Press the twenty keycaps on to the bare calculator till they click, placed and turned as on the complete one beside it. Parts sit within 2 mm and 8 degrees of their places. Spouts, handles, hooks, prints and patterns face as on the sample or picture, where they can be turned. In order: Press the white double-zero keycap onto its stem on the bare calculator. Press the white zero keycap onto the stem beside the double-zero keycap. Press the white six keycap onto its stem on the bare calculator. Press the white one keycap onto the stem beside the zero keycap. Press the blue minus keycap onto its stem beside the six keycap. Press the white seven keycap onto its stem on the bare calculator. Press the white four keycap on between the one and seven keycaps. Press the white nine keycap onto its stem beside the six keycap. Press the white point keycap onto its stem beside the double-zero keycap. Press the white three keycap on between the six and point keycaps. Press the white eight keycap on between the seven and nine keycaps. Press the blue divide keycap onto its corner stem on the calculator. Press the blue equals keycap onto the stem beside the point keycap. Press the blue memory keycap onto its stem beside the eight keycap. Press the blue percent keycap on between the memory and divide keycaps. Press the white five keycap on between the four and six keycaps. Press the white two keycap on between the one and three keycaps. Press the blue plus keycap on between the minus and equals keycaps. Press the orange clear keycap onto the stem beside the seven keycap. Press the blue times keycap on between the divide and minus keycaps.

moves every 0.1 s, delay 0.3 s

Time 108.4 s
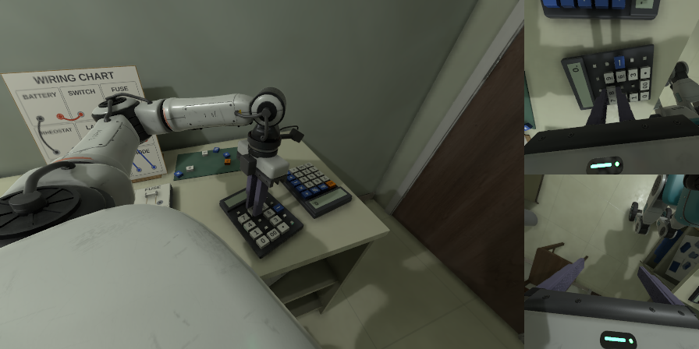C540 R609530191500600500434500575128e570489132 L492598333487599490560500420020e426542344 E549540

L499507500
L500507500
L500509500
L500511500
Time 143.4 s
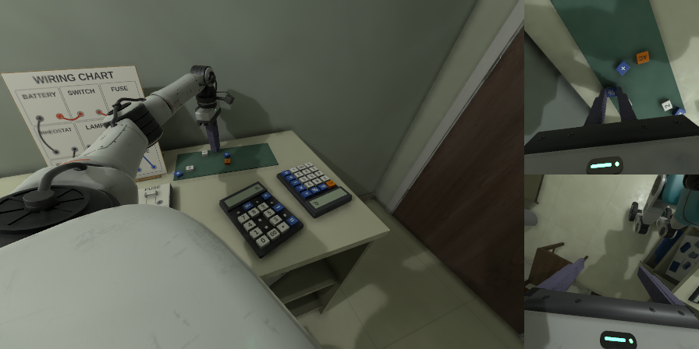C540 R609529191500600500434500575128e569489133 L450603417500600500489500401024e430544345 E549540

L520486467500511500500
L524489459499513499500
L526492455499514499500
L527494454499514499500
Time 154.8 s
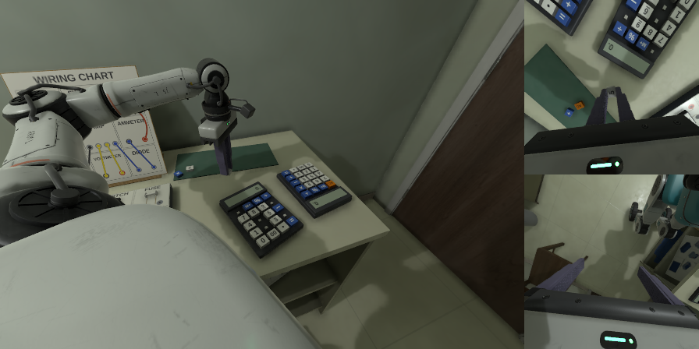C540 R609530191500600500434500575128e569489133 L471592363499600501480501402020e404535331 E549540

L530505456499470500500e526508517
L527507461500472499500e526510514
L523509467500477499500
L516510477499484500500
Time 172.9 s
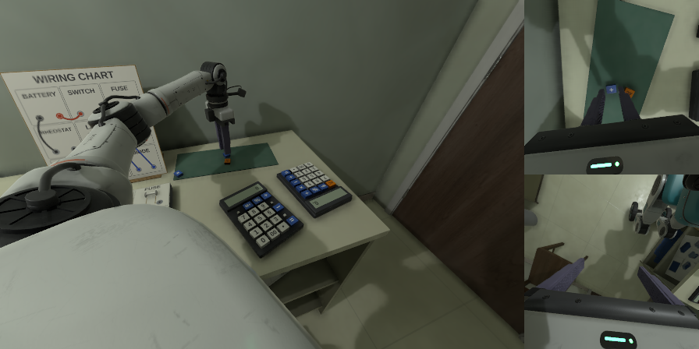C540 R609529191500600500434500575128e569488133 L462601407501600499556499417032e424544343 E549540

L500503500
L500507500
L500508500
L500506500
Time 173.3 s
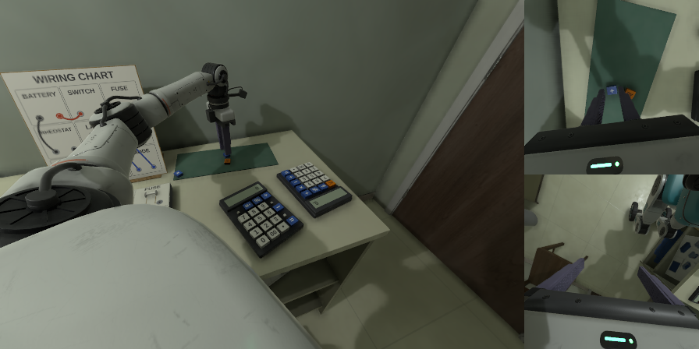C540 R609529191500600500434500575128e569488133 L462601407500600500555500417032e424544343 E549540

L500504500
hold
hold
hold
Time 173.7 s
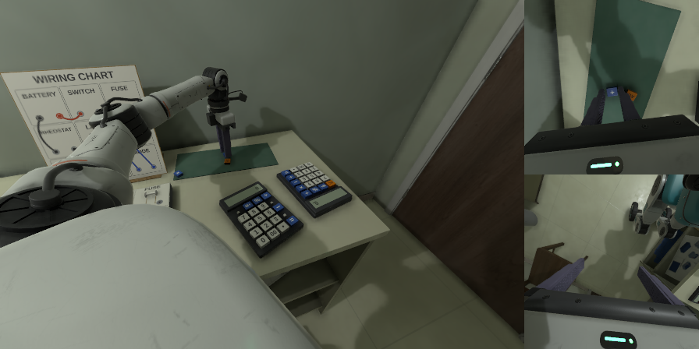C540 R609529191500600500434500575128e569488133 L462604407500600500555500417032e424544343 E549540

L501500500500501500468
hold
hold
hold
hold
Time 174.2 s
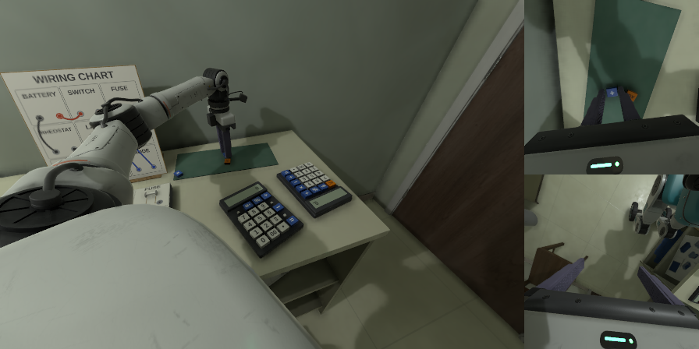C540 R609529191500600500434500575128e569488133 L462604407500600500554500416032e424545343 E549540

hold
L500496500
L500489499
L502485495500502500500
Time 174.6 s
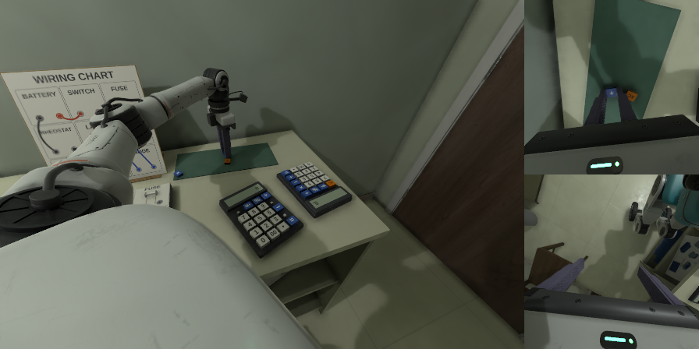C540 R609529191500600500434500575128e569488133 L462604407500600500554500416024e424545343 E549540

L507484489500506500500
L514485480500511500500
L520487470500517500500
L524490463499521500500
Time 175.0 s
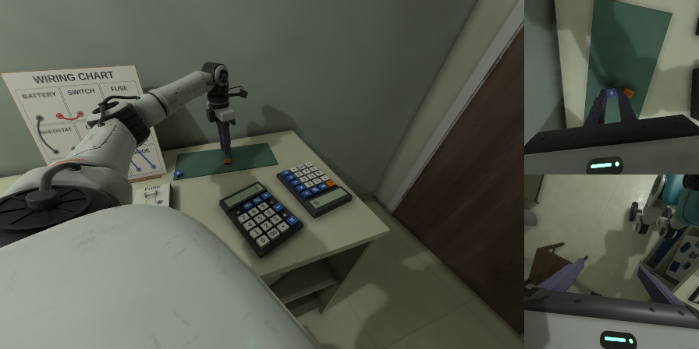C540 R609529191500600500434500575128e569488133 L463599406500600500552500415024e424544343 E549540

L526492460499523500500
L527493459499523500500
L528495458499523499500
L528497458498524499500
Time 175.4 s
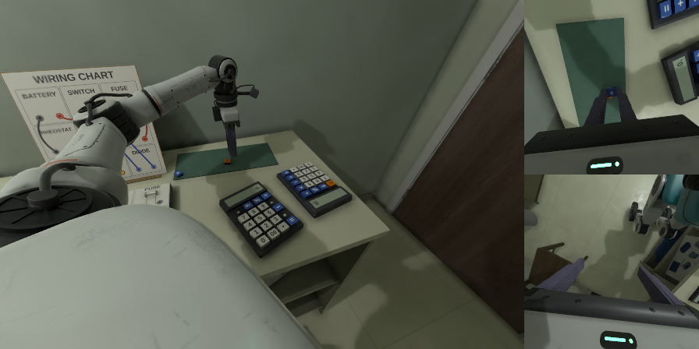C540 R609529191500600500434500575128e569488133 L472594392499600501527501404024e419542341 E549540

L528498458499524500500
L528498458499523500500
L528499459499523500500
L528500459499524500500
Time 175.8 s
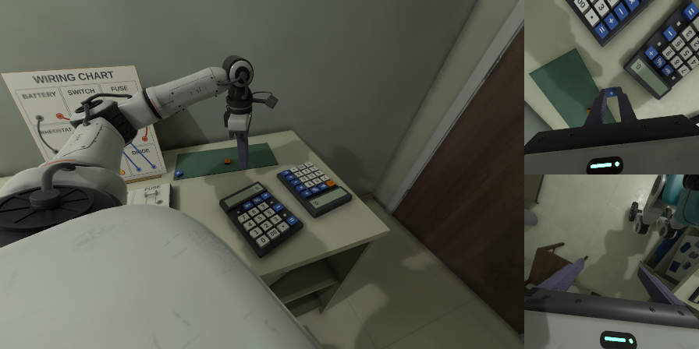C540 R609529191500600500434500575128e569488133 L484592373500600501491501400024e419542340 E549540

L528501459499524500500
L527502459499523500500e523503508
L527504459499523500500e525504508
L526506462499521499500e526508506
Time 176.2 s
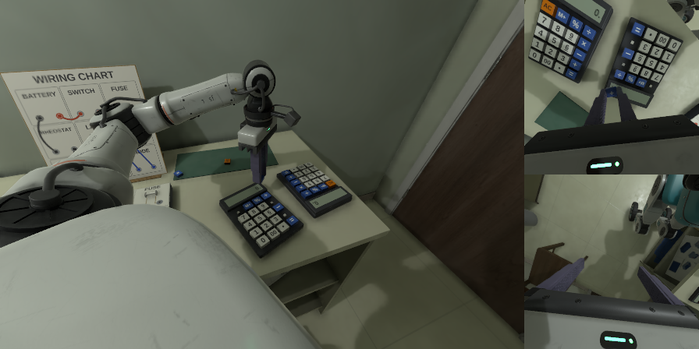C540 R609529191500600500434500575128e569488133 L497592355500600501455501411024e424544343 E549540

L522508467499518499500e525509504
L516510475500514500500e516501504
L510511485500509500500e510499502
L506507493499504499500e505501500
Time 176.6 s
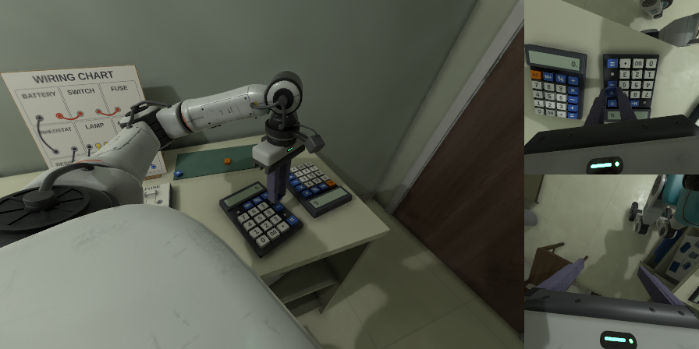C540 R609529191500600500434500575128e569488133 L510594336500600500426500433024e438548347 E549540

L502504497
L499502499500500500500
hold
hold
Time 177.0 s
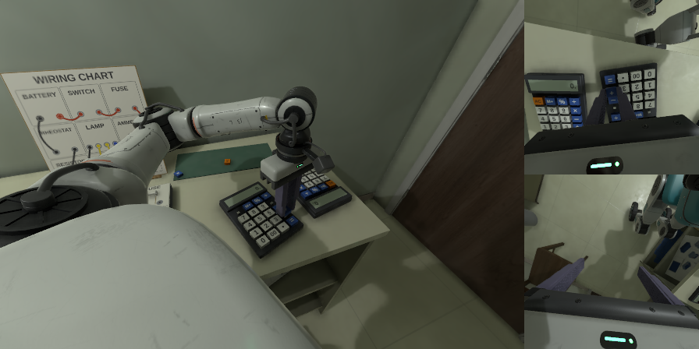C540 R609529191500600500434500575128e569488133 L513598331500600500420500440024e441548347 E549540

L500503501
L500506501
L500506500
L500504500
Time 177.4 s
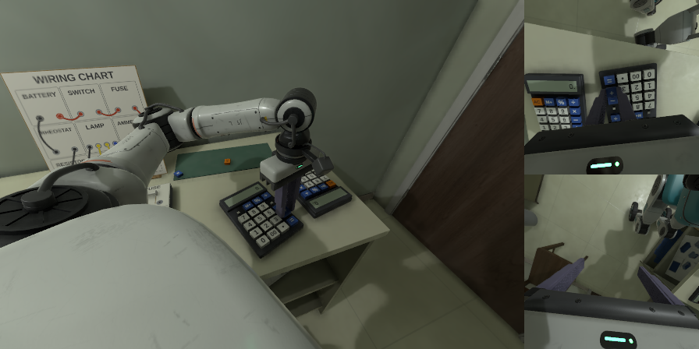C540 R609529191500600500434500575128e569488133 L512598331500600500420500440024e441548347 E549540

L500502500
L500501500
hold
hold
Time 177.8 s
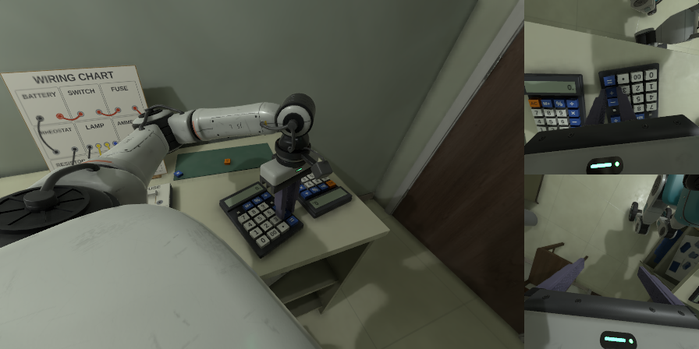C540 R609529191500600500434500575128e569488133 L512600331500600500420500439024e441549347 E549540

L500500500500500500510
L500500500500500500506
hold
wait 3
L500499500
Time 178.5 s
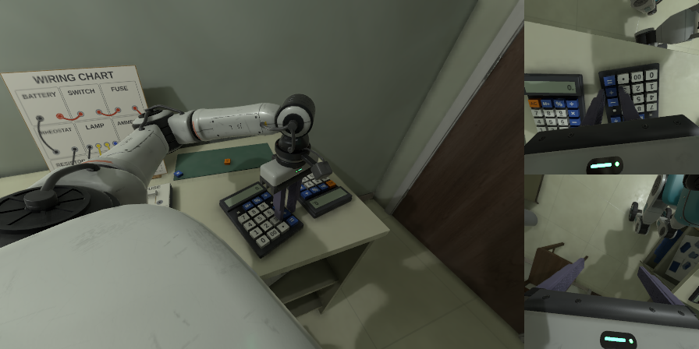C540 R609529191500600500434500575128e569488133 L512600331500600500420500439031e440549347 E549540

L500497500
L500494500
hold
hold
hold
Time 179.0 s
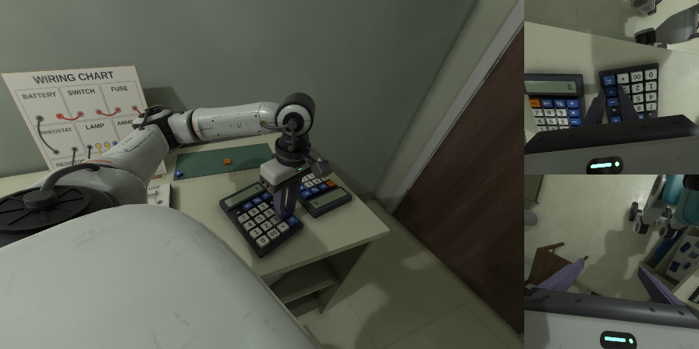C540 R609529191500600500434500575128e569488133 L512599331500600500420500439030e441549347 E549540

L500500500500500500470
hold
hold
hold
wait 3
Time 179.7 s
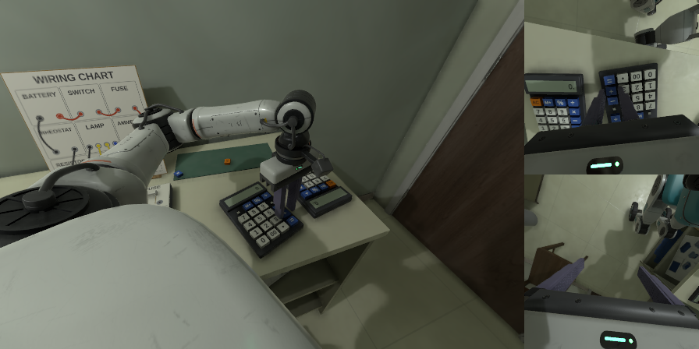C540 R609529191500600500434500575128e569488133 L512599331500600500420500439020e441549347 E549540

hold
L500502500
L501505500
L501508500
L500511500
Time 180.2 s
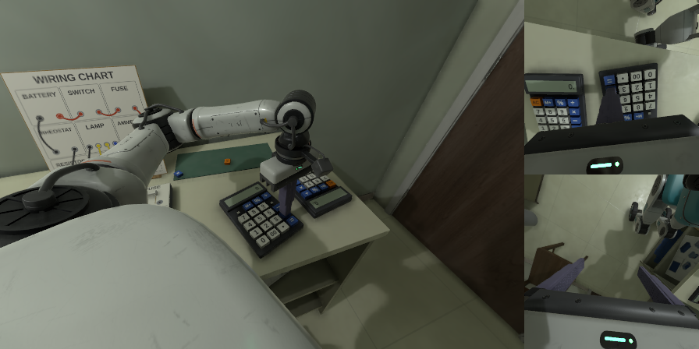C540 R609529191500600500434500575128e569488133 L512599331500600500420500439000e441549347 E549540

L499513500
L499515500
hold
L500513500
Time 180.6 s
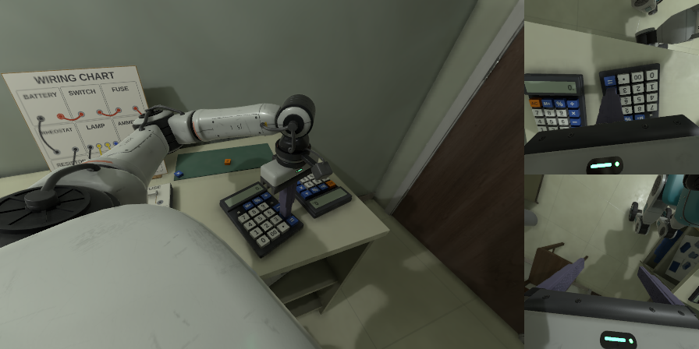C540 R609530191500600500434500575128e569488133 L513601332501600501420501439000e441549348 E549540

L500506500
L500495500
L500489500
hold
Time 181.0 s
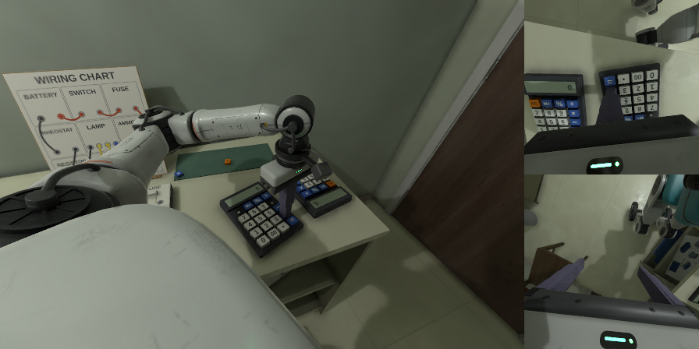C540 R609530191500600500434500575128e570488133 L513601332500600501420501439000e441549347 E549540

L499497500
hold
L500500500
L499497502500499500535
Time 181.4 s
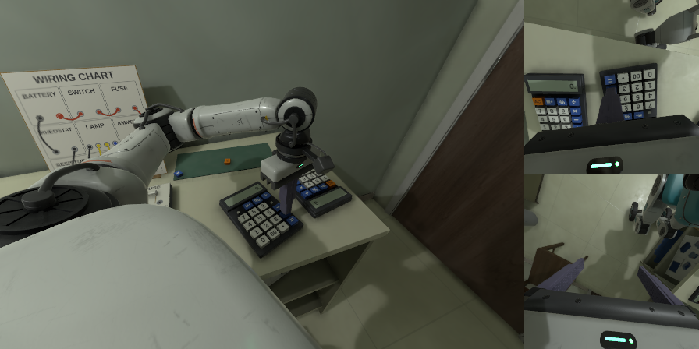C540 R609529191500600500434500575128e569488133 L513598332500600500420500439000e441548347 E549540

L496492505500498500500
L490489513500495500500
L483490523500490500500
L477492532500486500500
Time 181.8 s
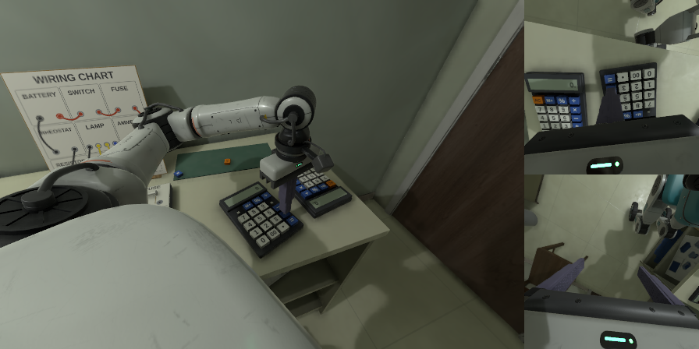C540 R609529191500600500434500575128e569488133 L511596333500600500421500438000e440548347 E549540

L472494538500484500500
L469496542500483500500
L469498542500483501500
L469500542500483501500
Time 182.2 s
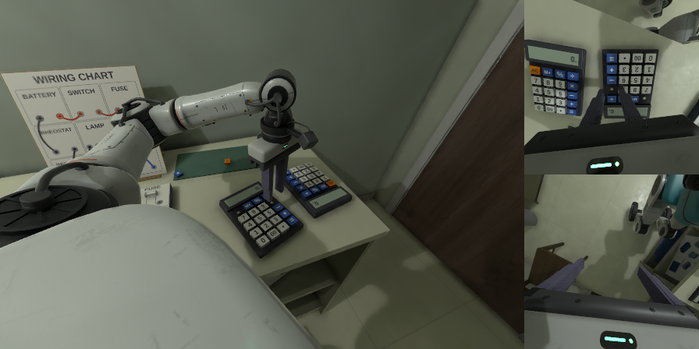C540 R609529191500600500434500575128e569488133 L503592344500600500433500426035e433545346 E549540

L469502543501482500500
L469503542501482500500
L469504542501483500500
L469506542501483500500
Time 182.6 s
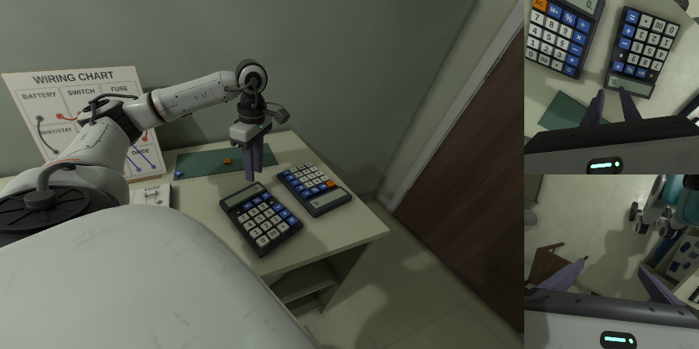C540 R609529191500600500434500575128e569488133 L488592365500600499458500409035e419542341 E549540

L469508542501483501500
L472510539501484501500
L475512534501486500500
L481513525501489500500
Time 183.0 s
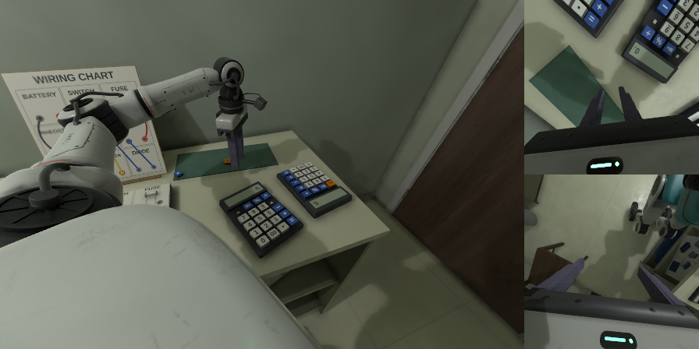C540 R609529191500600500434500575128e569488133 L474594384500600500484500401035e415541339 E549540

L489513516501493501500
L495510508
hold
L500500500500500500500
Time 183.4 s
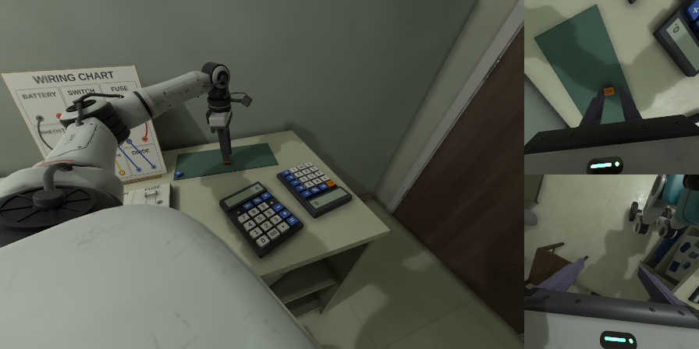C540 R609529191500600500434500575128e569488133 L465599395500600500500500400035e416541339 E549540

hold
hold
L500503500
L500507500500499500500
L500508500
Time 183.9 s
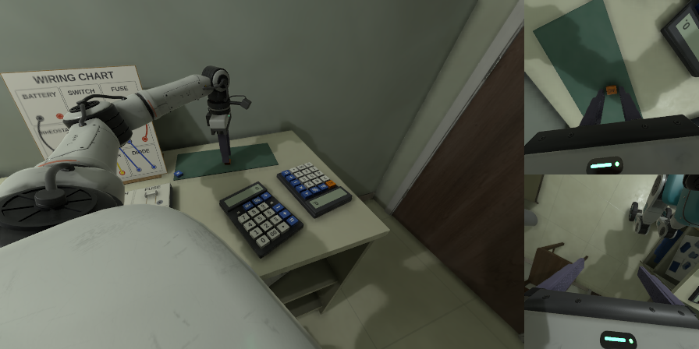C540 R609529191500600500434500575128e569488133 L464601396500600500501500400035e416542339 E549540

L500507500
hold
L500501500
hold
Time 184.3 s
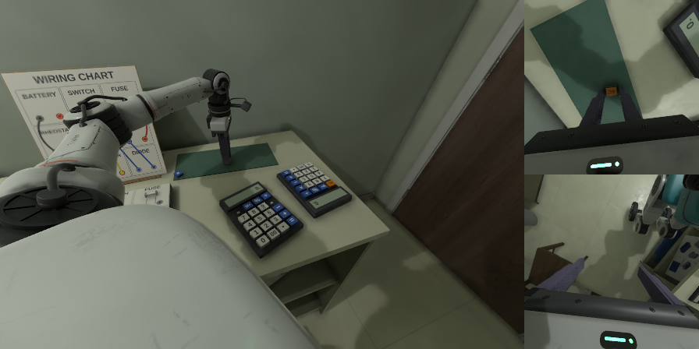C540 R609529191500600500434500575128e569488133 L464603396500600500502500400035e416542339 E549540

hold
L500500500500500500465
hold
hold
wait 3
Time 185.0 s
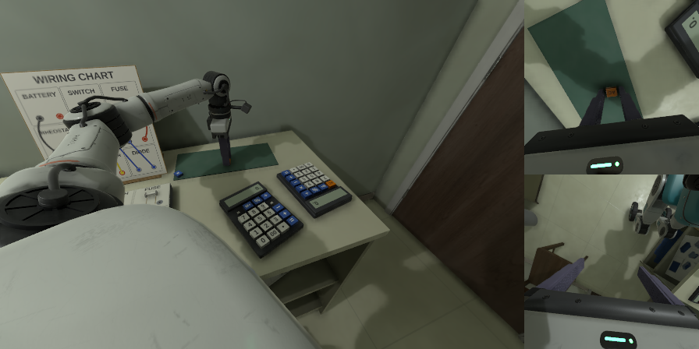C540 R609529191500600500434500575128e569488133 L464604396500600500502500400031e416542339 E549540

L500496500
L500490500
L502485495500502500500
L504482486500506500500
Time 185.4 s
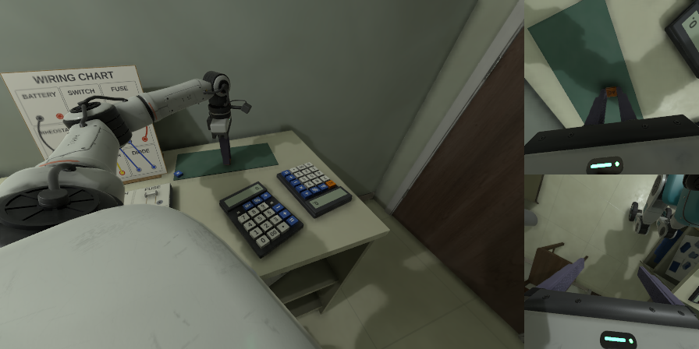C540 R609529191500600500434500575128e569488133 L464604396500600500502500400024e416542339 E549540

L506482476500510500500
L509485466500515500500
L510489460500518500500
L511492457499518500500
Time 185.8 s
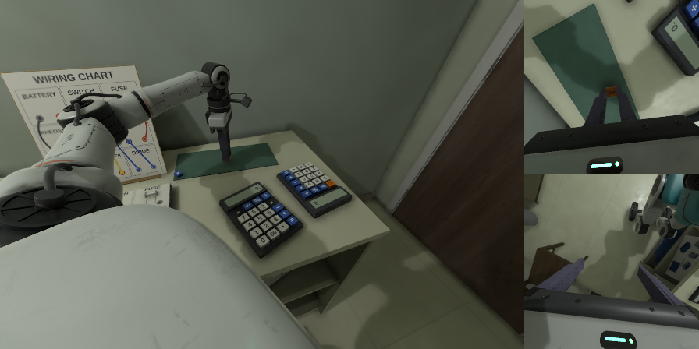C540 R609529191500600500434500575128e569488133 L466596390500600500493500400024e413540338 E549540

L512494456498518500500
L512497457498519500500
L512498457499519500500
L511499456499519499500
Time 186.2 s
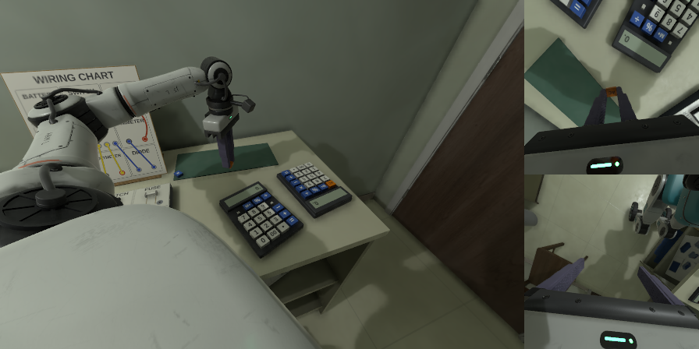C540 R609529191500600500434500575128e569488133 L470592374499600501470501405024e408538334 E549540

L511501456499519499500
L512503457499519500500
L512506459499517500500
L510508463499516500500
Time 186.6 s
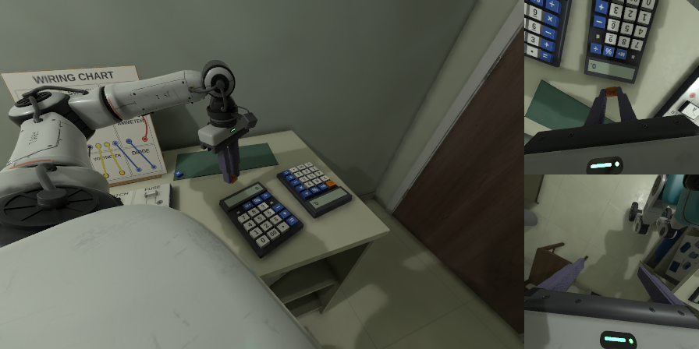C540 R609529191500600500434500575128e569488133 L476592352500600501440501420024e404535331 E549540

L507510471499512500500
L505512481499508500500
L503510490499504500500
L501505497
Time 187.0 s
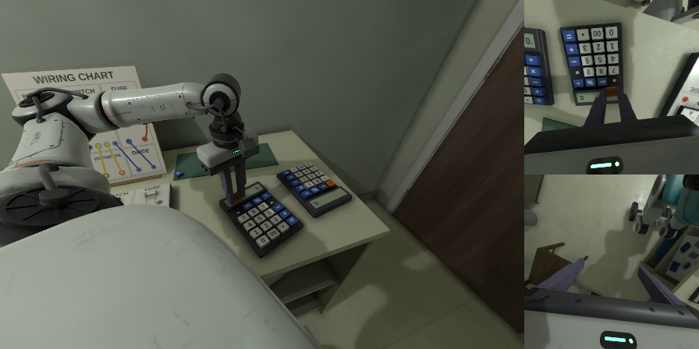C540 R609529191500600500434500575128e569488133 L480595336500600501423501436024e406536333 E549540

hold
hold
hold
L500503501
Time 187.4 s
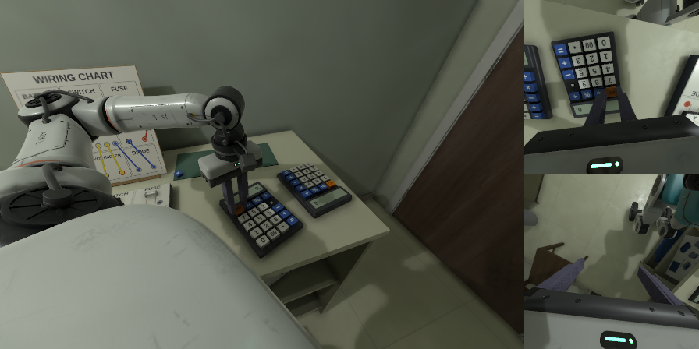C540 R609529191500600500434500575128e569488133 L481598333500600500421500439024e406537333 E549540

L500505501
L500506500
L500505500
hold
L500500500
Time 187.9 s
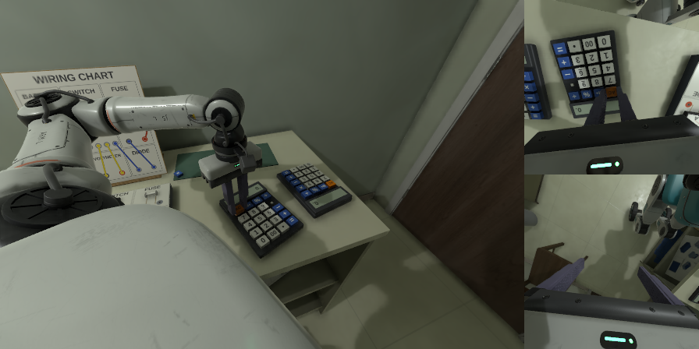C540 R609529191500600500434500575128e569488133 L481599334500600500421500439024e406537333 E549540

hold
hold
L500500500500500500510
L500500500500500500506
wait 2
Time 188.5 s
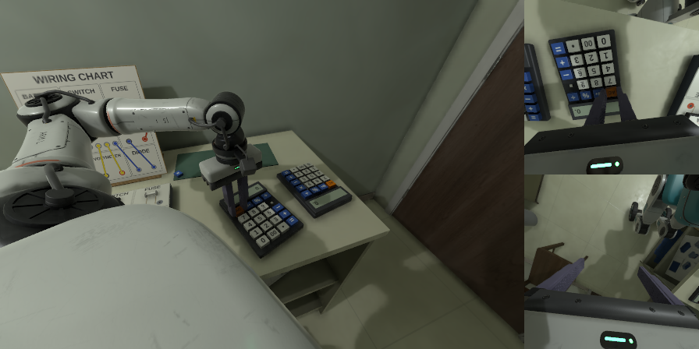C540 R609529191500600500434500575128e569488133 L481600334500600500421500439024e406537333 E549540

hold
hold
L500498500
L500495500
L500495500
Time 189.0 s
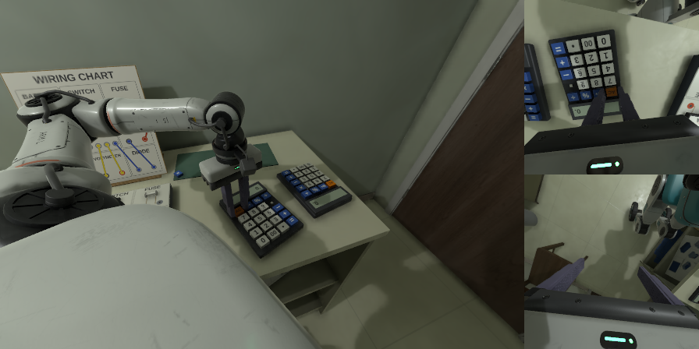C540 R609529191500600500434500575128e569488133 L481600334500600500421500439030e406537333 E549540

hold
hold
hold
L500500500500501500470
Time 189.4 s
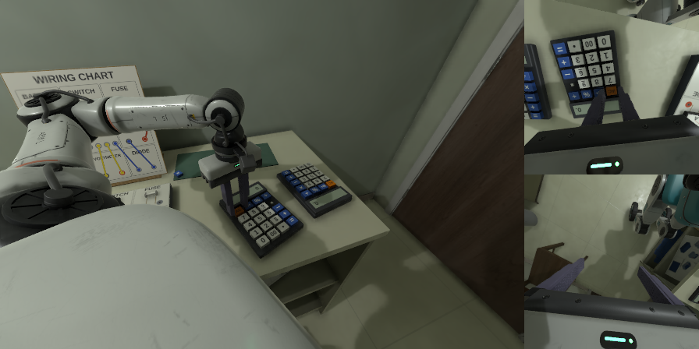C540 R609529191500600500434500575128e569488133 L481599334500600500421500439030e406537333 E549540

hold
hold
hold
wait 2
L500502500
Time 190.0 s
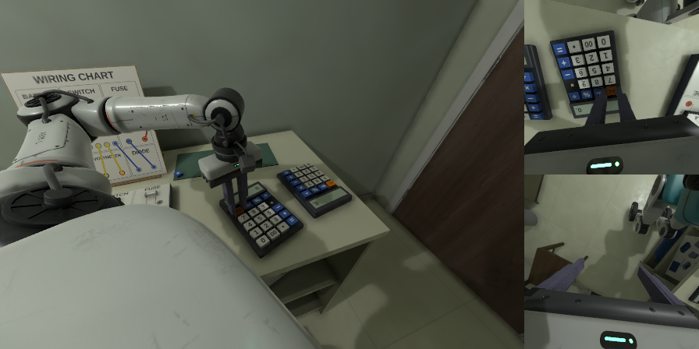C540 R609529191500600500434500575128e569488133 L481599334500600500420500440001e406537333 E549540

L500505500
L500508499
L500510499
L500510500
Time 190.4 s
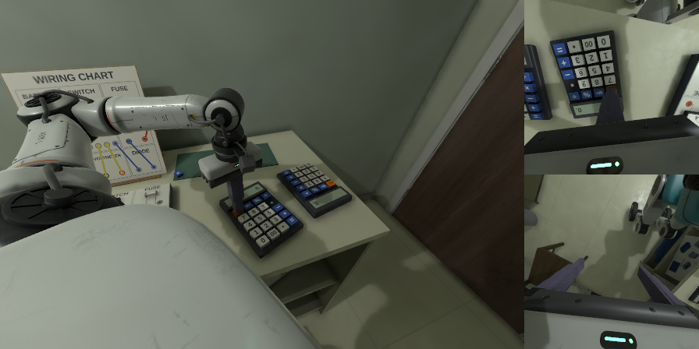C540 R609529191500600500434500575128e569488133 L481599334500600500420500440000e406537333 E549540

L500512500
hold
L500511500
L500505500
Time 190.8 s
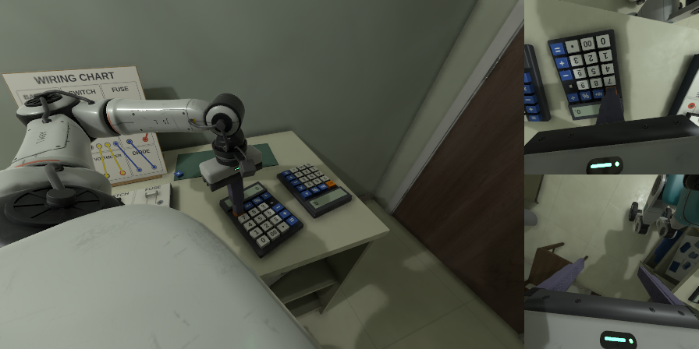C540 R609530191500600500434500575128e569488133 L481601334500600501420501440000e406537333 E549540

L500494500
L500489500
L500491500
hold
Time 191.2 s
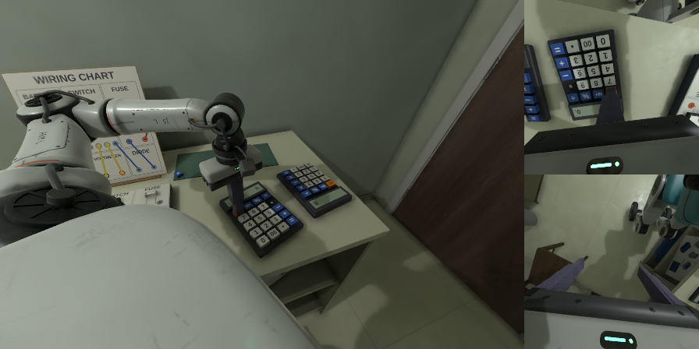C540 R609529191500600500434500575128e569488132 L481599333500600500420500440000e406537333 E549540

hold
hold
L498495503500499500530
L495491508
L489490516500498500500
